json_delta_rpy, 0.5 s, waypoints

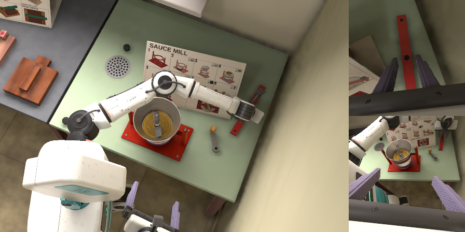R 306 -5 395, 7 74 -67, 89 -35 -30, 128. L 667 429 53, 24 39 -89, 85 -52 0, 43. Base. Camera 338 -219 1651, 1 35 -94, 100 3 2

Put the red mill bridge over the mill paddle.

{"right": {"position": {"x": 0.2, "y": 0.1, "z": -0.1}}, "left": {"position": {"x": 8.6, "y": 16.3, "z": -34.7}}, "base": {"forward": -0.2, "left": 0.0, "turn_left": 0.0}}
